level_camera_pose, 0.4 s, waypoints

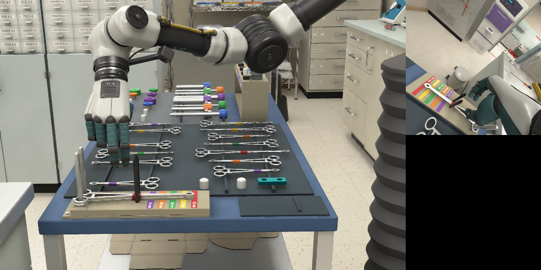R -152 321 878, 0 100 0, 6 0 -100, 25, tips 15 27 125, 24 66 125, 6 67 126, -10 41 62, -22 40 57. Base. Camera 426, 0 31 95, 100 1 0
R462580470500600500506500400025t500500500i500500500m500500500r500500500l500500500 B500500500

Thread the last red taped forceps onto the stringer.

R479570471501600500523500403024i500501500r500500503l501500501
